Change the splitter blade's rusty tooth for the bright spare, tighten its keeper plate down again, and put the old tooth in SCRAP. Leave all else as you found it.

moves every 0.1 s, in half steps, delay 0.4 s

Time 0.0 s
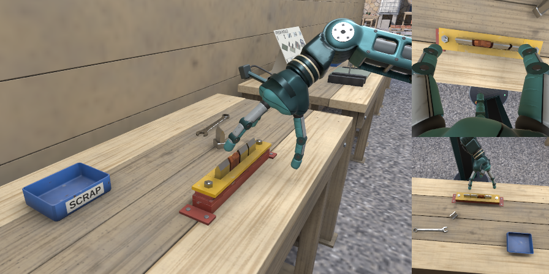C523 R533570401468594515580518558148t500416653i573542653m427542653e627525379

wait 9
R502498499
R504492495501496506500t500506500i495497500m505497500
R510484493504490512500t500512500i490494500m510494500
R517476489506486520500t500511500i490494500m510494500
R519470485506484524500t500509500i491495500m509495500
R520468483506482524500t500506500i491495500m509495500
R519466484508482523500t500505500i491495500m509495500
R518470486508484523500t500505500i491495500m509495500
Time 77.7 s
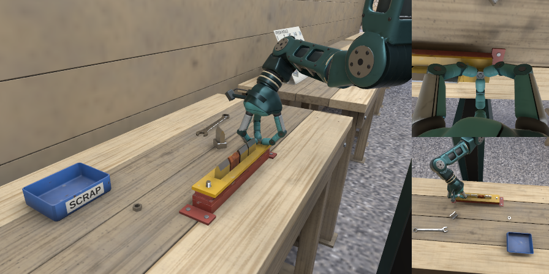C523 R540589440499600501585500553015t500484636i514508636m487508636e579525386

R499500498502604499500t500503499i497498499m503498499
R500500500503598501500t500505498i494497497m506497497
R500500500501576502500t500506497i493496495m507496496
R500498500501542502500
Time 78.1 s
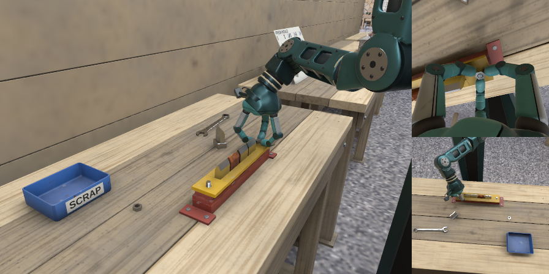C523 R540589440500600500600500502019t500482636i516509636m485509636e581525381

R500498500502496499500t500503498i496497497m504498498
R500498500502446499500t500502499i497498499m502499499
R500500500500412500500t500501499i498499499m501499500
R500500500500396500500
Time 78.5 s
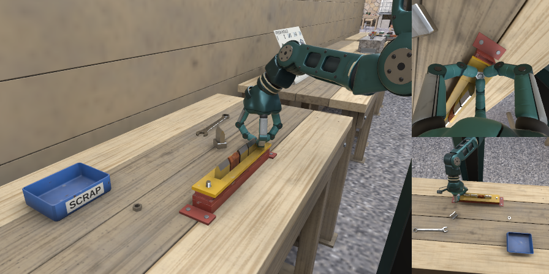C523 R540589440500600500582500443013t500485636i513508636m488507635e586524372

R500500500500392500500
R500500500500392500500
R500500500500406500500i499499499m501500499
R498498501500444500500t500501500i499500500m501500500
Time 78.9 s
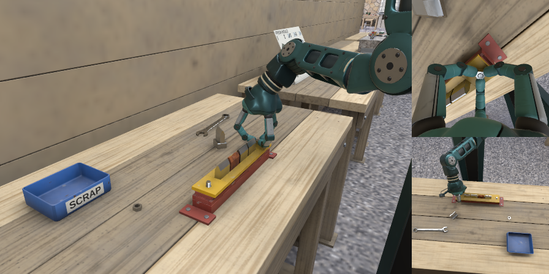C523 R540589440500600500598500482014t500484636i513508636m487507636e584524375

R500498500499494498500t500499500i501500500m499500500
R500500500499550498500t500498500i502501500m499501500
R499500498500590500500t500497500i502501500m498501500
R499500498501606502500t500497500i503502500m498501500
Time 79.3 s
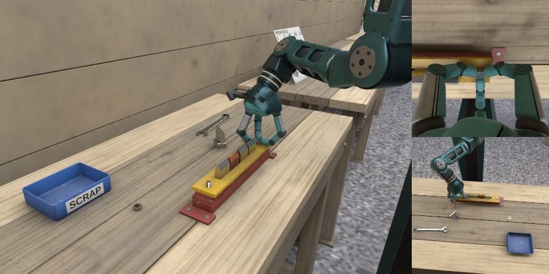C523 R540589440499600501586500551014t500484636i514508636m487508636e579525386

R500500500501606502500t500501500i499499500m501499500
R500500500501600502500t500504499i496497498m504498498
R500500500500590500500t500506497i493496496m507496496
R500500500501560502500t500500501i500500501m500500501
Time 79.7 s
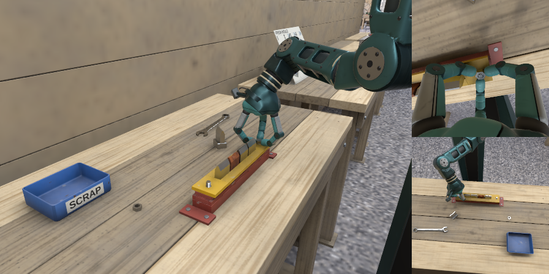C523 R540589440500600500599500512019t500482636i515509636m485509636e580525382

R500498500501522502500t500501499i499499499m501499499
R500498500500470500500t500502499i496498498m504498498
R500500500501426497500i496498497m504498497
R500500500500402500500t500503498i496498498m504498498
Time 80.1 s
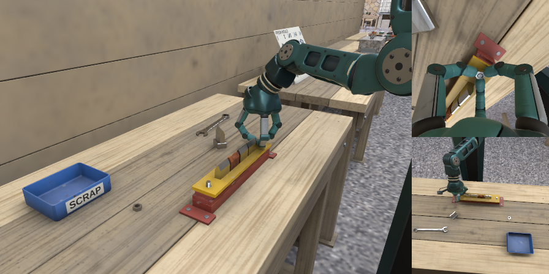C523 R540589440500600500584500446014t500484635i513508635m487507635e585524373

R498500501500394500500t500504498
R498500501500392500500
R500500500500394500500t500503499
R500500500498424501500t500501499i498499499m502499499
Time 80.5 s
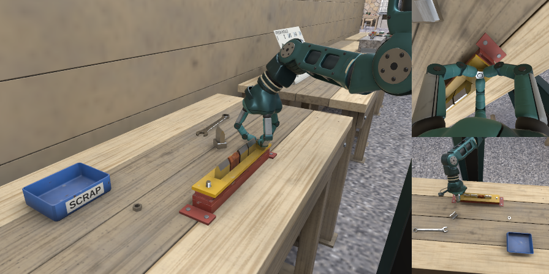C523 R540589440501600501596500473014t500484636i513508635m488507635e584524374

R497500499497466499500t500499500i501500500m500500499
R499500498499524498500t500498500m499501500
R500500500500574500500t500498500i502501500m499501500
R500500500500602500500t500497500i502501500m498501500
